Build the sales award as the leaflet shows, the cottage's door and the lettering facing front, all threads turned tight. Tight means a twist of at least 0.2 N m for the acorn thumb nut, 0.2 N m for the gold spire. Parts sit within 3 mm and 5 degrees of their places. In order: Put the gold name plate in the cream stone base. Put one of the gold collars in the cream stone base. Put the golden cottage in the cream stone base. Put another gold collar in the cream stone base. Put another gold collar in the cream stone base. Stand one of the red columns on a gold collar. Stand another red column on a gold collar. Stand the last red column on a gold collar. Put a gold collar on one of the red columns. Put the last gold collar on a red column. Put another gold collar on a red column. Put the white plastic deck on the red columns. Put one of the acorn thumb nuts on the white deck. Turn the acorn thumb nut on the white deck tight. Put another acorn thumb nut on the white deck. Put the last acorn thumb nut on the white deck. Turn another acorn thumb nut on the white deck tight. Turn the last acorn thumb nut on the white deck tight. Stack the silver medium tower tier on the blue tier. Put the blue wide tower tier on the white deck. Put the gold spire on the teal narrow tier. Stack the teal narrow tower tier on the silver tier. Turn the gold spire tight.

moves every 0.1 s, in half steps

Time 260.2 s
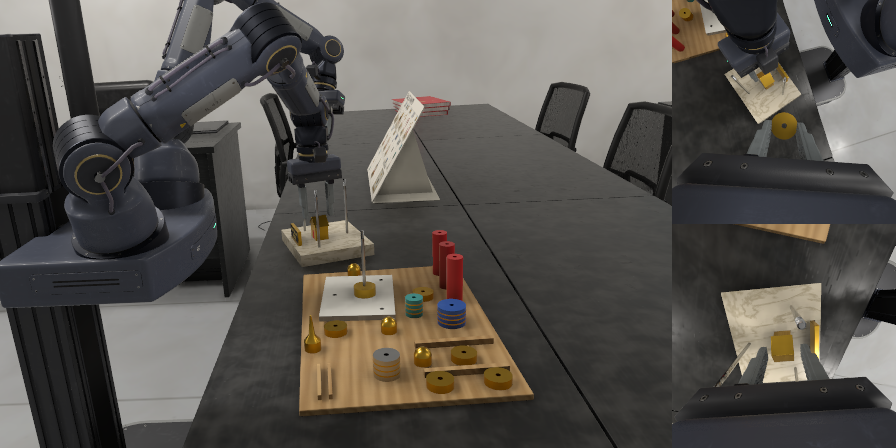C518 R479597574501600499405501469046e466500507 L478564611484590459407499536035e425467616

R490448419493506500500e485454435 L468502415500472497500
R489482393491508499500e488464427 L471510424498476499500
R487502379490508497500e487468426 L481522451499486502500
R488504377490508497500 L492528480500494500500
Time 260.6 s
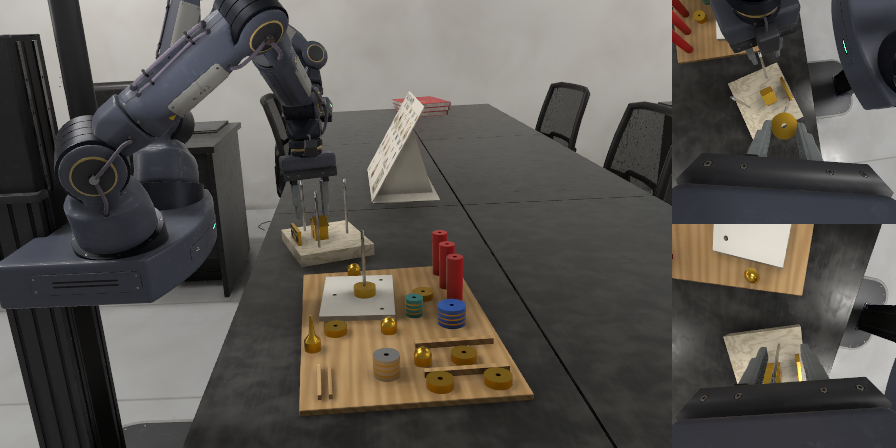C518 R477591551503600493403501474046e463491493 L473568597491590457402500521035e418464615

R487504382490506500500 L498520496500498500500
R488506380488508499500
R488506377490508497500
R487504379490508497500
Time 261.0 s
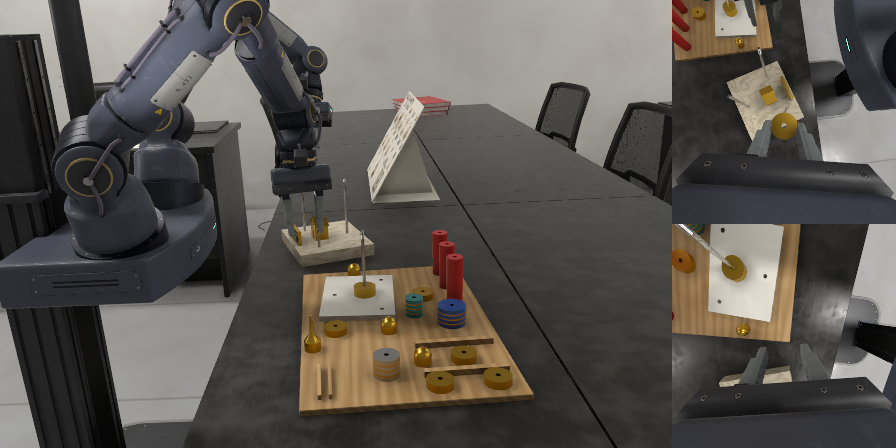C518 R475593527504599486402501479046e458485480 L473570597491590456402500520035e420465615

R489504379488508499500
R495504378488508499500
R507504384490506497500e472490443
R522504385490506497508
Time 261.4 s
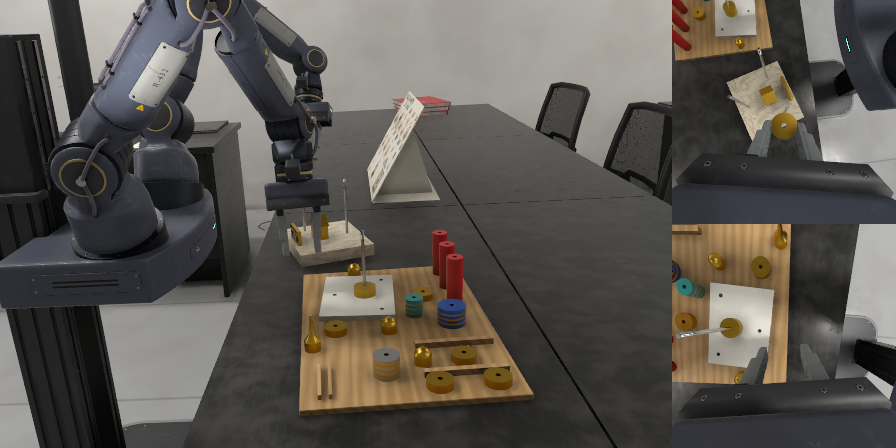C518 R475594506504598479401500484046e451480467 L473570597491590457402500520035e420465615

R539504388490506500500
R554502396490506500500
R564502398491508499500
R565502404491506499500
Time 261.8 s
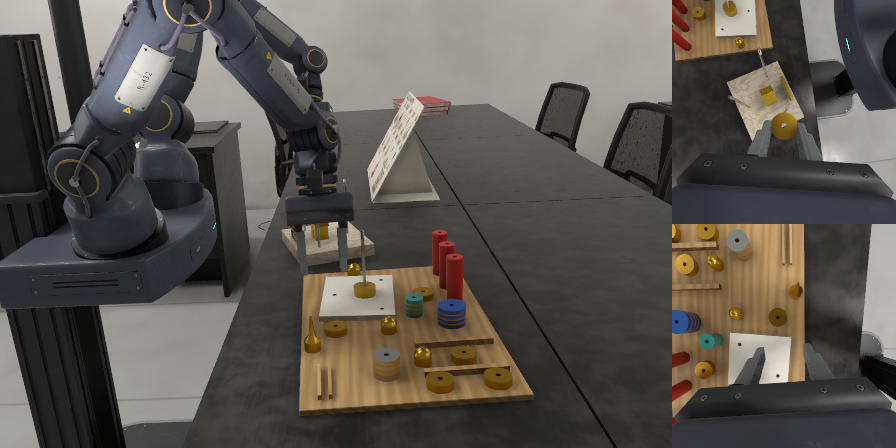C518 R488595481503596472401500489054e448482459 L473570597491590457402500520035e420465615

R565502404491506499500
R565502404491506499500
R566502402491506499500
R567504401491506499500
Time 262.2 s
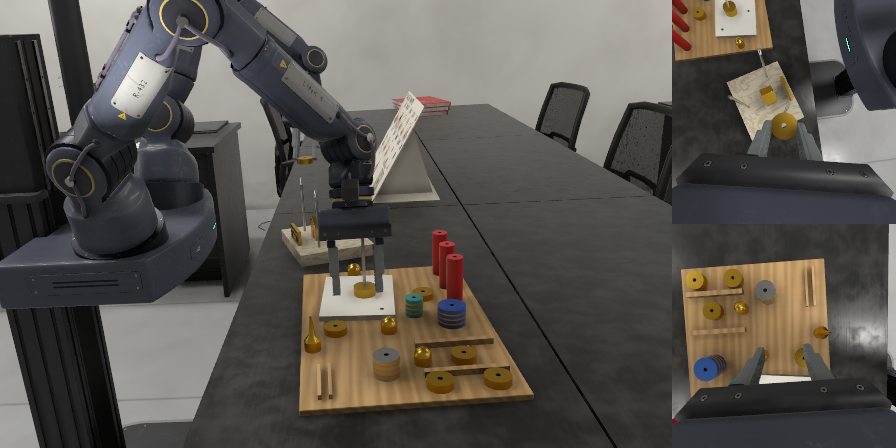C518 R500595464502594467400499493054e450486453 L473570597491590457402500520035e420465615

R568504403491506499500
R567502405491506499500e524540478
R567502405491506499500e524544478
R566502402491506499500
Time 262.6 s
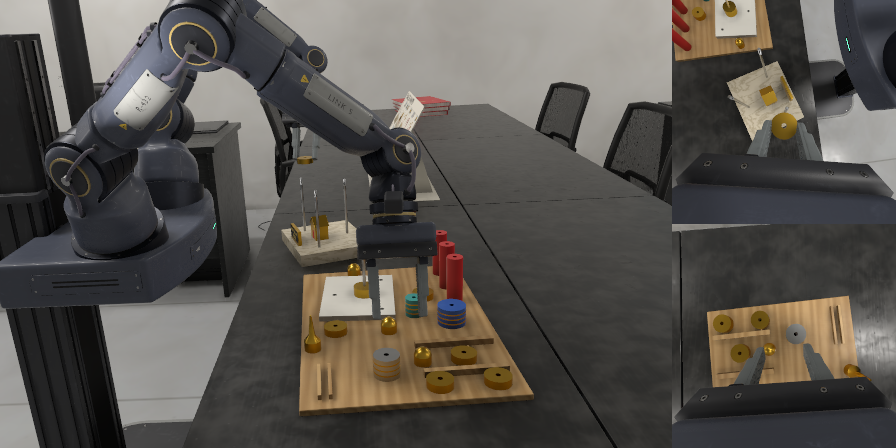C518 R516596441500592461400499498054e454493449 L473570597491590457402500520035e420465615

R564508408491504499500
R558514416491504499500
R538532444
R515542476497502498500
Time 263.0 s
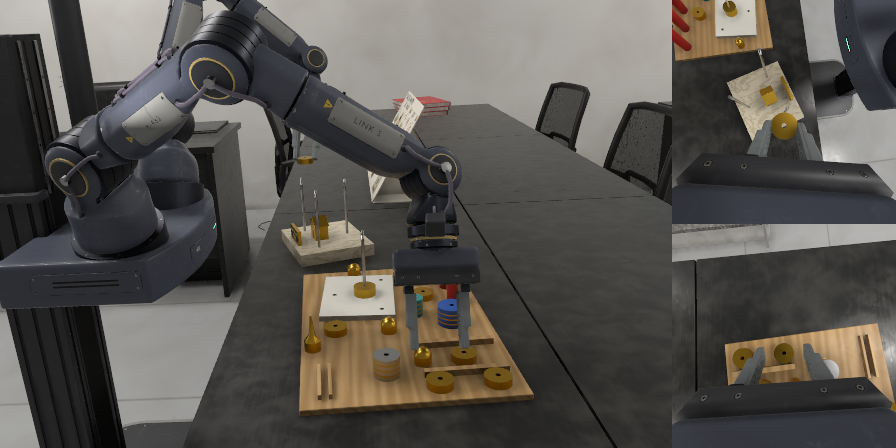C518 R526601427499590457400499501054e460504447 L473570596491590457402500520035e420465615

R501532498
R499512502
hold
hold
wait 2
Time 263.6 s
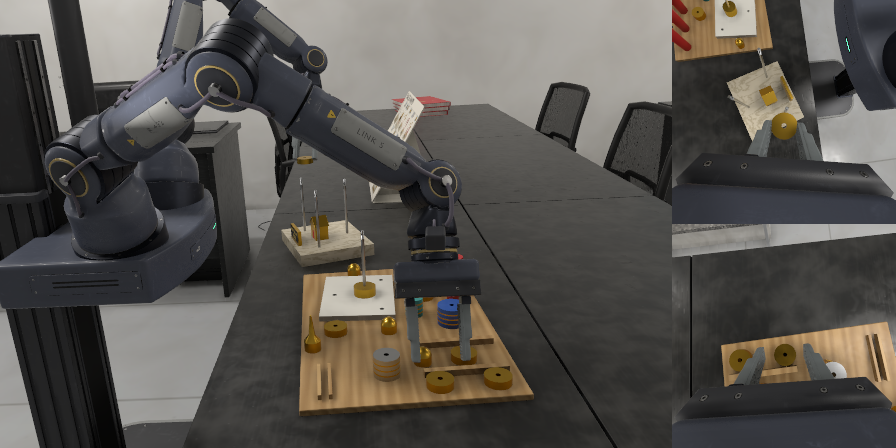C518 R526604427500590456400500501054e462506447 L473570597491590457402500520035e420465615

R499496502
L498500503
R498498503
hold
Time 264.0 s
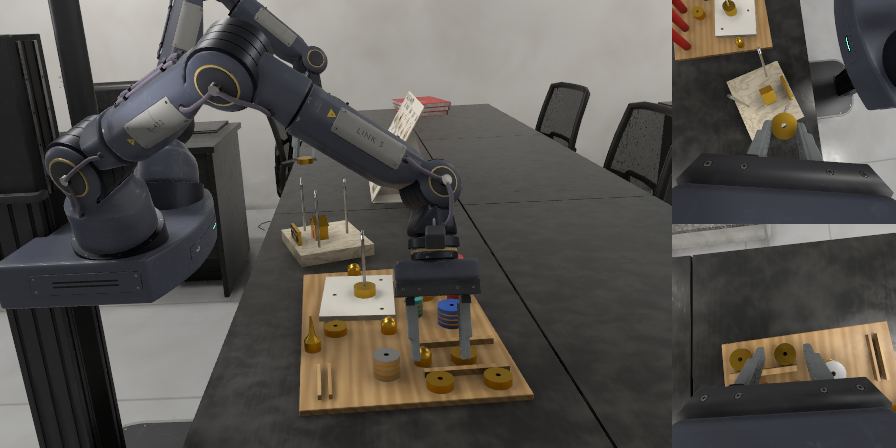C518 R526604427500590456400500501054e462506447 L473570597491590457402500520035e420465615

R499498502
L498498499
L495502489
L489510475
L484520464
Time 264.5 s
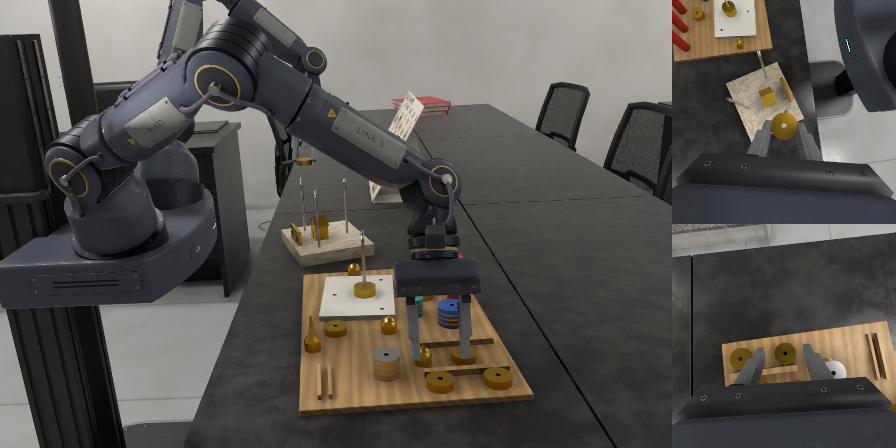C518 R526604427500590456400500501054e462506447 L472571595491590457402500520035e420465614

L483528465
L488530476
L494526488
L497522498
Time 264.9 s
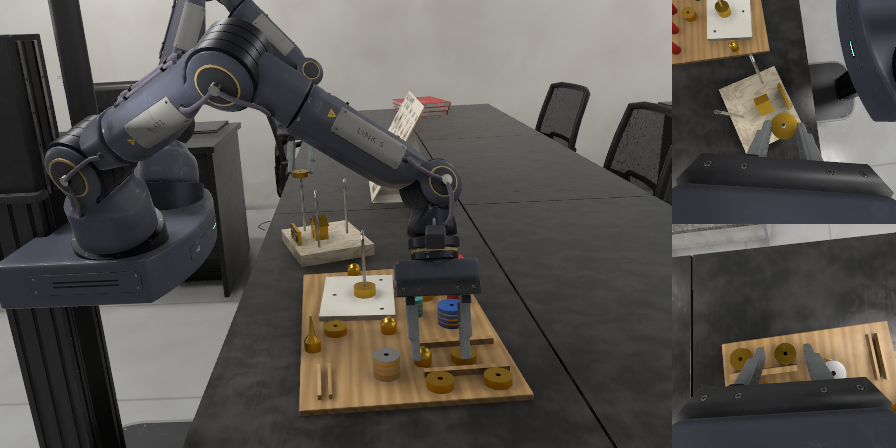C518 R526604427500590456400500501054e462506447 L470576589491590457402500520035e423465614

L499522502
L499520502
L497520500
L497514500
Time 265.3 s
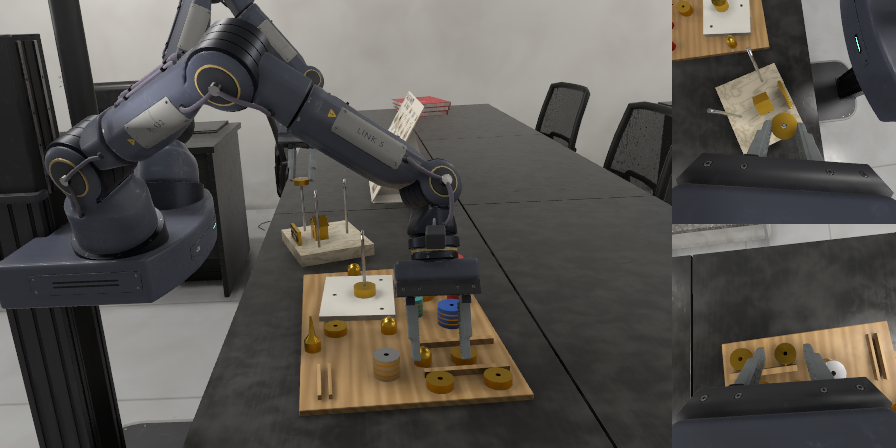C518 R526604427500590456400500501054e462506447 L470580589491590457402500520035e426467614

L497510500
hold
hold
hold
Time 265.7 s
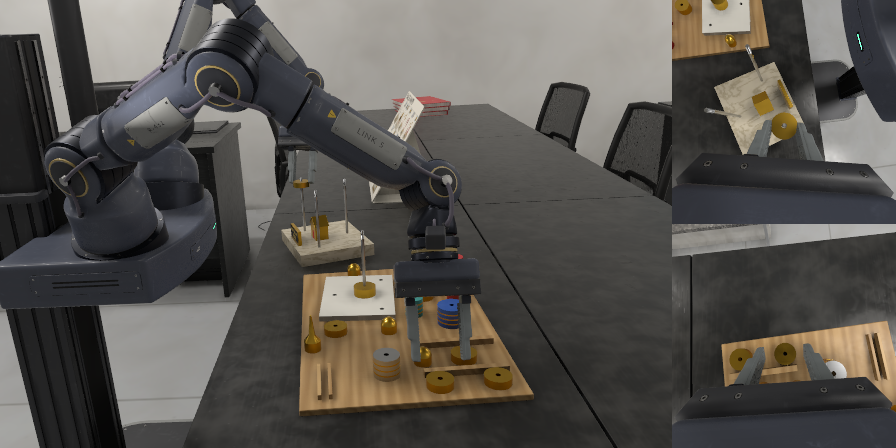C518 R526604427500590456400500501054e462506447 L470582589491590457402500520035e427467614

hold
hold
L497520500
L499546502
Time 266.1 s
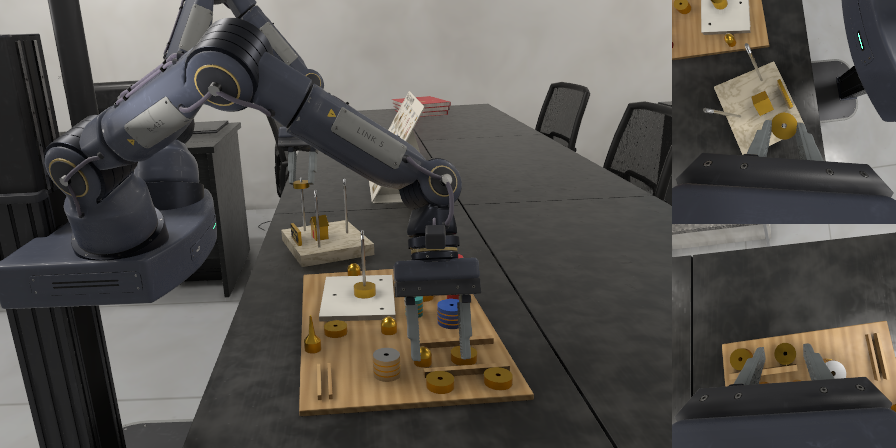C518 R526604427500590456400500501054e462506447 L470583589491590457402500520035e428468614

L499568502
L499578502
L497584500
L499582502
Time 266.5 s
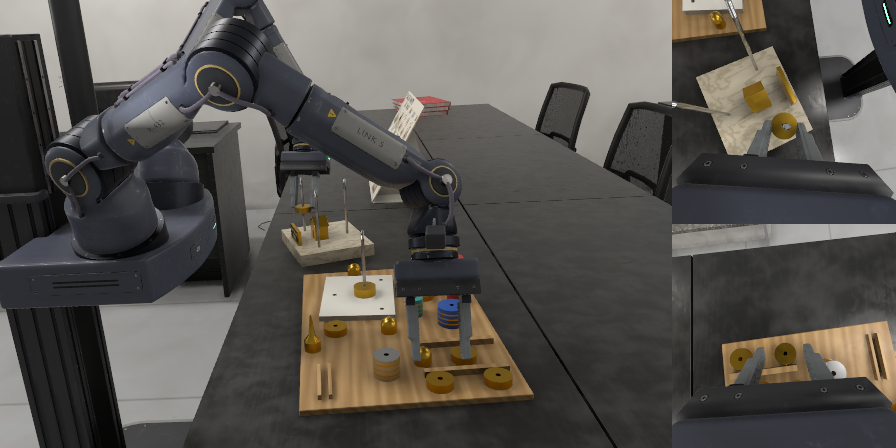C518 R526604427500590456400500501054e462506447 L470599589491590456402500520035e441476616

L499564502
L499544502501500498516
L497520500
L497506500
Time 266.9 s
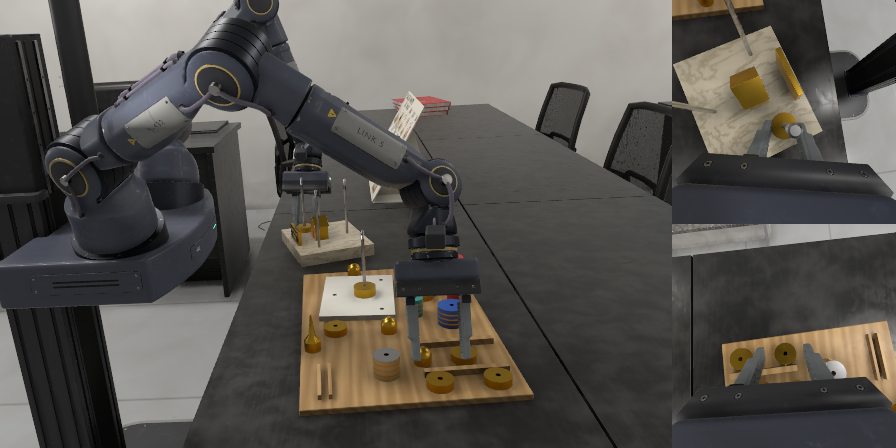C518 R526604427500590456400500501054e462506447 L470609589491590457402500520035e448483619

L497502500500500500500
hold
hold
L500494500
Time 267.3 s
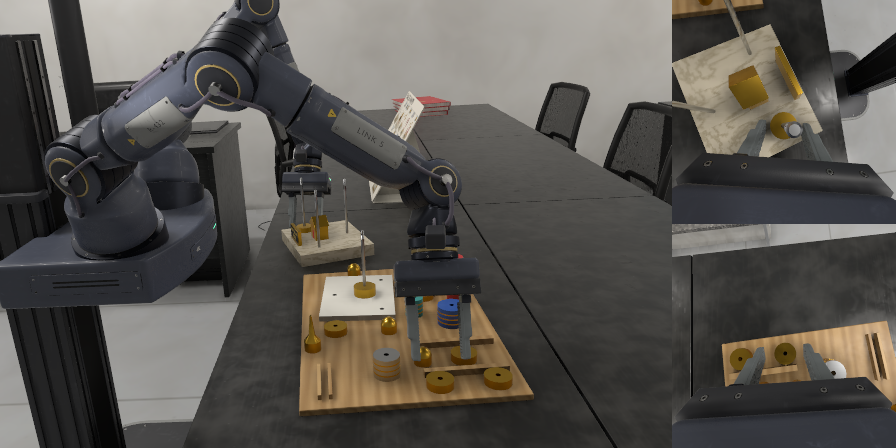C518 R526604427500590456400500501054e462506447 L470609589491590457402500520051e449483619

L498476499
L498450499
L497418500
L499396502
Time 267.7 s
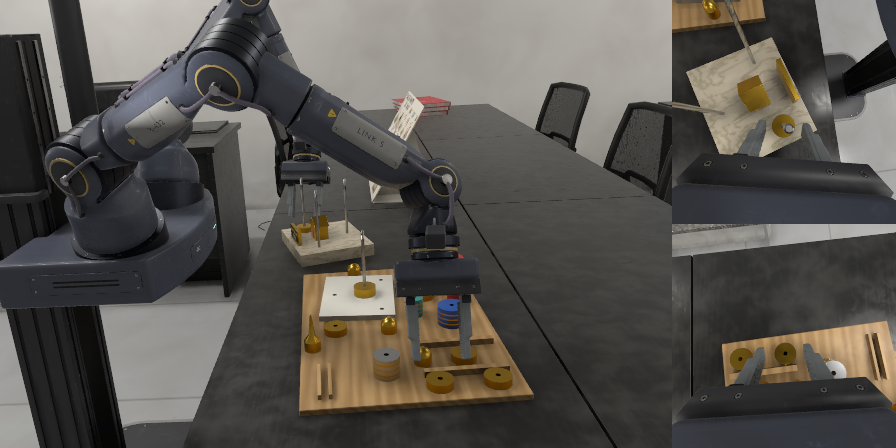C518 R526604427500590456400500501054e462506447 L470600589492590457402500520051e442476617

L500384500
L500382497
L501392481
L505408456500502500504
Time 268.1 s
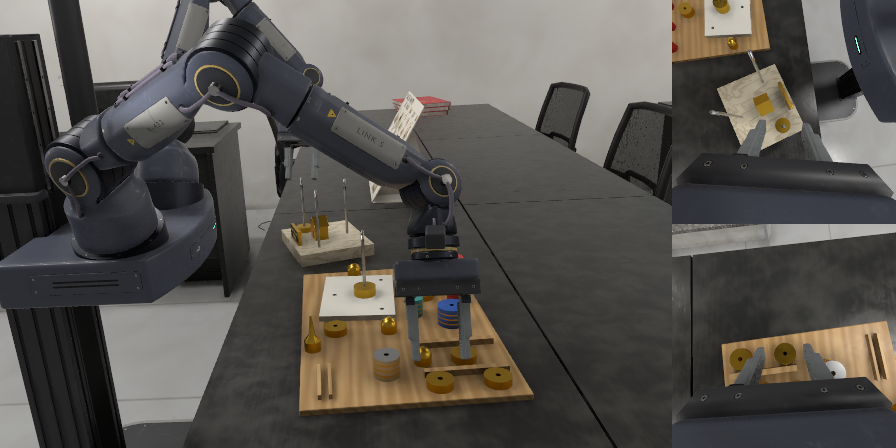C518 R526604427500590456400500501054e462506447 L470577588492590457402501520051e423465613

L510448425
L514488399499504502500
L516516386499506502500
L517524384
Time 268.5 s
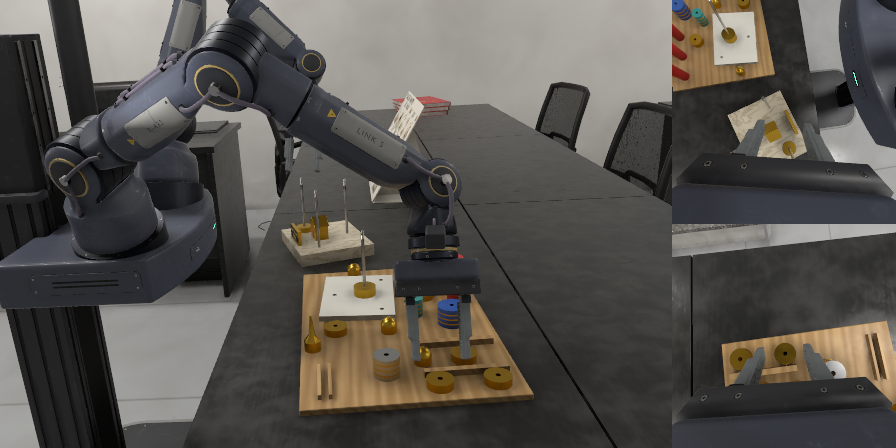C518 R526604427500590456400500501054e462506447 L473572570490590457403500523055e424464608

L516526386498504499500
L515528387498504499500
L515528390500504500500
L516528386500504500500
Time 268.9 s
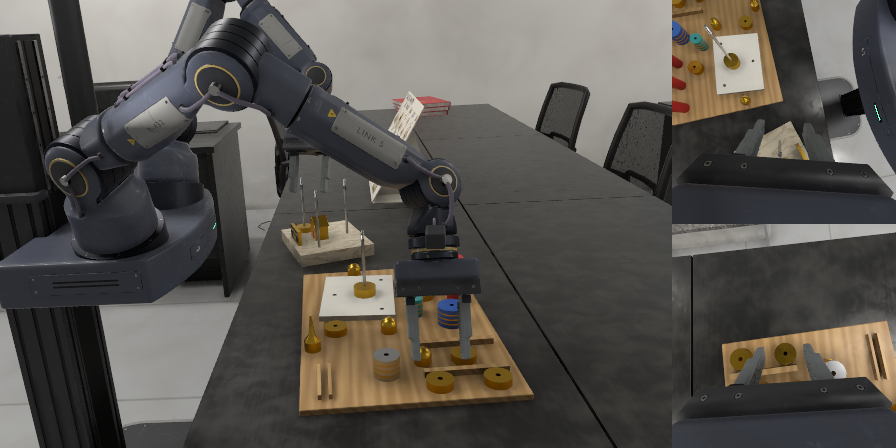C518 R526604427500590456400500501054e462506447 L477577546488590458403500526055e437467597

L517526389
L515526387500504497500
L515526387
L517526389498504499500
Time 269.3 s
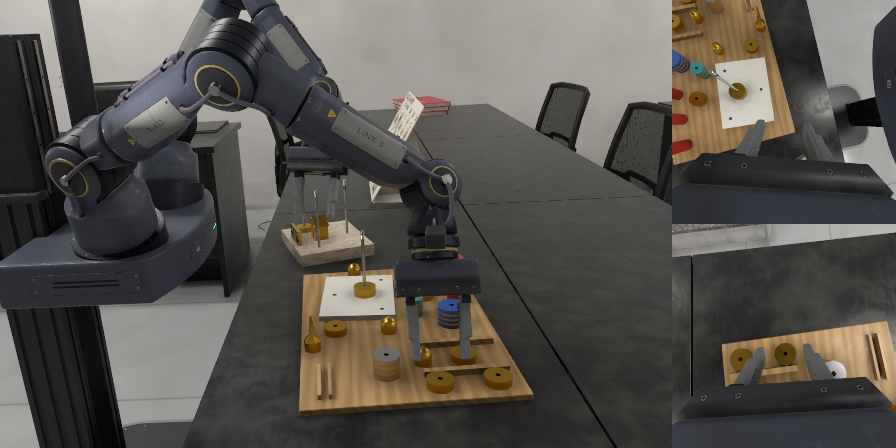C518 R526604427500590456400500501054e462506447 L481583523488590458404500528055e446473582

L517526389498504499500
L518528387498504499500
L516528386498504499500
L517526389500504500500
